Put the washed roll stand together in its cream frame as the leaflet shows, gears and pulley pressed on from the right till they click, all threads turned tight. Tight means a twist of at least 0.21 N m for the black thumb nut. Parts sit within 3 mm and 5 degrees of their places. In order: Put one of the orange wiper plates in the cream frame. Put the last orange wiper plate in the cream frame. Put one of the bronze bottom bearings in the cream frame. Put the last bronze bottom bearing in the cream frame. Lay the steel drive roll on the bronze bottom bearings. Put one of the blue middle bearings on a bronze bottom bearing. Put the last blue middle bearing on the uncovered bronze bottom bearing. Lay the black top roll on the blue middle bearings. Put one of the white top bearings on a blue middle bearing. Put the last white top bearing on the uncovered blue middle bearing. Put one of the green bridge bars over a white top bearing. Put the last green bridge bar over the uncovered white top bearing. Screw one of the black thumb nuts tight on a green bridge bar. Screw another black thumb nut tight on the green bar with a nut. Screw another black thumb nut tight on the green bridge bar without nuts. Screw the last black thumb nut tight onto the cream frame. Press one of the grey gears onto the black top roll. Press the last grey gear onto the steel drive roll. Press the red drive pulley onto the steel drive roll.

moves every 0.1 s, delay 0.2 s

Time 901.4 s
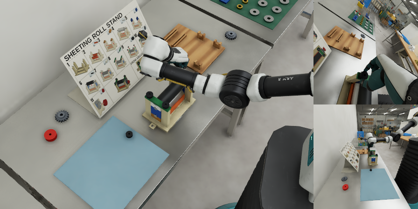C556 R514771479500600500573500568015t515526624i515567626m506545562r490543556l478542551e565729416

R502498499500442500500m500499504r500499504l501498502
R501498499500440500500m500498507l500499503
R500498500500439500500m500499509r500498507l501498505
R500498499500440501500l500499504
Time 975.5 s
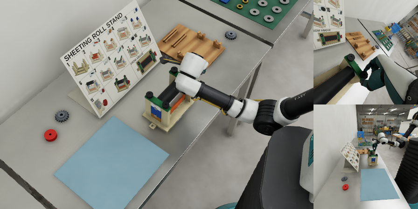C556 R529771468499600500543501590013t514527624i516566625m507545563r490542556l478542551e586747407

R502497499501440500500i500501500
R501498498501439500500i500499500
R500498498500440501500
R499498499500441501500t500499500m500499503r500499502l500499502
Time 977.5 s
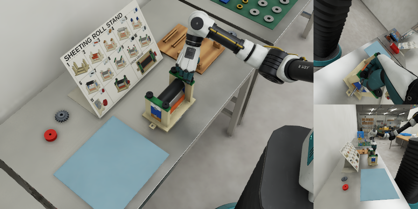C556 R529771468499600500466499406010t515530624i515565625m507544569r490540561l480539555e598730445

R500498499500528499500m500500497l500500498
R501498499501547500500t502507498i501494498m500500497r500501498l500501498
R502498499501553500500t501509498i500493498m500500497
R502498498500552501500t502511497i501490497m500501498l500501499
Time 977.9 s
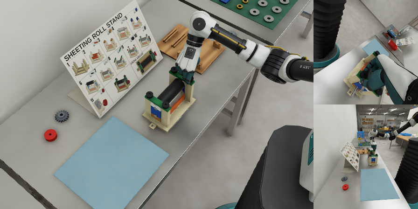C556 R529771468501600500444500417011t515529624i516566625m507544566r491540558l479540553e609731447

R500498499500551501500t503514496i502485496r499501499l500501499
R500498499500551501500t504517495i503482495
R499498499500551501500t504519494i503480494r499501499l500501499
R500498498501553500500t504520493i503480493r500502499
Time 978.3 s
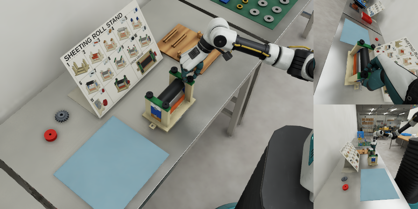C556 R530771468501600500403501474010t514530624i516566625m507545563r490541557l479541551e627732446

R500498498501555500500t504518494i502482494
R499498499501556500500t504517495i501483495
R499498499501558499500t504516495i501484495
R499498499501559499500i501485495
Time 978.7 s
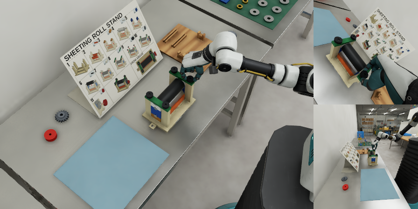C556 R530771468500600499411500546010t514530624i517565625m507545563r490543556l478542551e623745429

R500498499501561499500t503514496i502487496
R500498500501560498500t503512497i502488497
R500498500500560498500t502509498i501492498
R499498499500560498500t500503499i499498499
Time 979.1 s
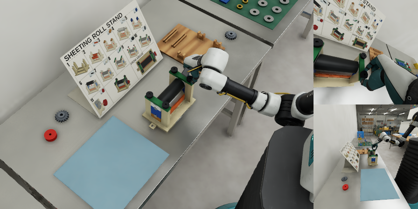C556 R530771467499600499473501596011t516529624i516565625m507545563r490543556l478542551e602752410

R499497499501551499500t500500499i499502500
R500497499501510499500t500498500i500504500
R501498499501468499500t500497500
R503499498500445499500
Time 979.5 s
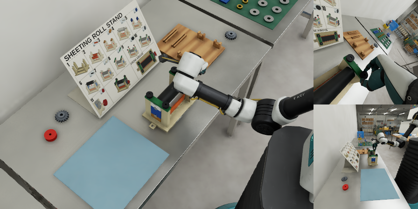C556 R529771468499600500542501591013t515527624i515567625m507545563r490543556l478542551e587747407

R502497499500441500500t500499500
R501497499500440500500
R500498499501439501500t501499500m500499504r500499502l500499501
R499499498500440501500m500500506r500498506l500498505
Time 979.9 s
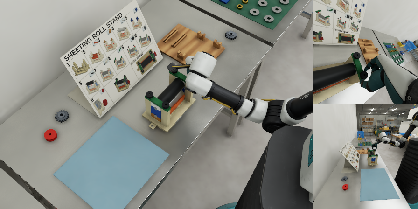C556 R530771468500600499473501596017t515525624i515569625m507545563r490543556l478542551e606752413

R499499498500442501500t500499500m499500506r500498504l500498504
R500498498500443500500m499500506r500497504l501499506
R500498498499444500500m500500502r500498504
R500497499499446501500m500500502l501500504
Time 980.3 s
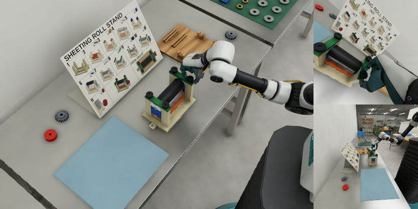C556 R529771468501600501411500546018t515524624i515569625m506544569r490541560l478540555e625742434

R499498500499448501500m500500502
R499498500499449501500t500504500i500496500m500499503r500501502
R499497499499450501500r500501502
R499497499499449500500t500504500i500496500
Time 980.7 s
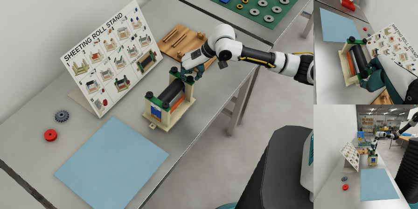C556 R530772467501600501404501474017t515524624i515569625m506544572r490539564l479539559e624731447

R499498499499445500500t500501500
R500498498499449500500t500508498i501490497m500500499r500500498l500500499
R500497498499486500500t501516495i502482494m500500497r500500497l500500497
R501497499500528499500t501520493i503479493
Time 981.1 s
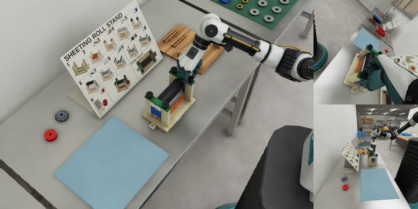C556 R529771468500600500445500417013t515528624i515567626m506543574r490540566l479539560e603730446

R502497500501550500500t501517495i503485496m500500497r500500497l501500497
R502497499500553501500t500515496i502486496m500500497r500500497
R501497499500552501500t502516495i503482494m500500497l501501498
R500498499500551500500t503518494i503479493m500500497r500500497l500500498
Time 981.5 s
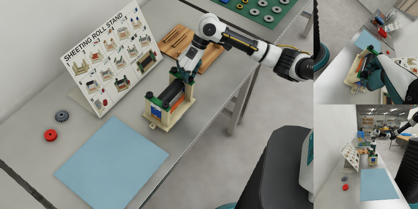C556 R529771468500600500421500439009t515530624i516566625m507543570r490540562l479539556e619731448

R499498499501550500500m500500497l500500498
R499497498501553500500t503517494i502480493m500500497r500501497l500500498
R500497499501555500500i502481494m500500497l500501498
R500498499501556500500
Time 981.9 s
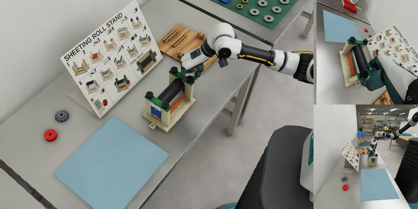C556 R529771468500600499400500505009t515530624i516565625m507543566r490540559l479540553e628737440

R500497499501557500500t503516495i502483494m500501498r499501499l500501499
R500497499501560499500r499501499l500501499
R500498499501561499500t502513497i501487496
R500497499501561499500t500505499i502495499
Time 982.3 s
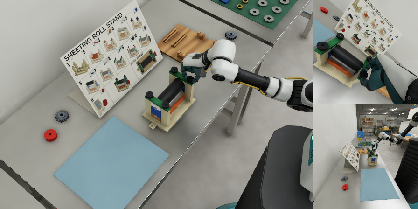C556 R530771468499600499432500573010t516530624i515565625m507544563r490541557l478541552e614750419

R500497499501555499500t499500500i501501501m500499501r501499501l500499501
R500497499501519499500t499498499i501504500
R500498499501476499500t500498499
R502498500500448499500
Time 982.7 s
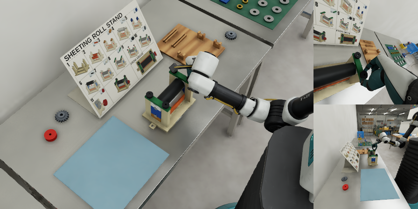C556 R529771467499600499501501600013t515527624i516566626m507544563r490541557l478541552e597751408

R502498499500440500500
R501497499500441501500
R499498498500442501500
R499498498500443501500t500499501m500500504r499500503l501499502
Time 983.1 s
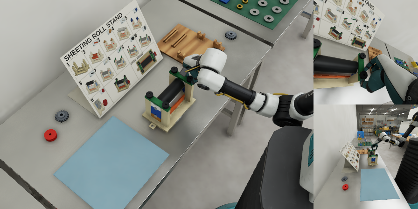C556 R530771468500600500439500579015t515525623i516569625m507543564r491541558l478541552e617749422

R499498498500444500500i499501500m500500506r499499504l501499504
R499498499499446500500t500499501m500500506r500499504l500499503
R499498499499449501500m500500505
R499497499499450501500m500500504r500500502l500500502
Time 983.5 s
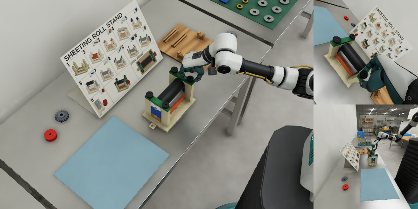C556 R530771468501600501401501512017t515525624i516569625m507543569r490540561l479540555e627736442

R500497500499449501500r500500502
R499497500499449501500r500500502
R499498499499446500500m499501501r500500502l500500502
R499498498499444500500
